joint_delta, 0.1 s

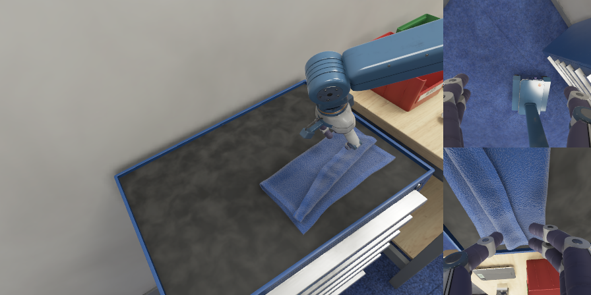R joints 164 74 97 -90 -88 57, 393 -587 1037, -25 -27 -93, 69 -72 2, 35, tips 0 -28 146, 12 24 147, -12 23 147. L joints 136 0 57 0 -78 90, 661 225 1215, 1 0 -100, 0 -100 0, 126, tips 0 75 145, 12 -74 147, -12 -74 147. Torso joints 819. Camera 484 -80 1584, 26 -60 -76, -96 -25 -13

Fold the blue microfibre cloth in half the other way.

R505496478544523447475t500511496i500490497m500490497 L500500501500500500500
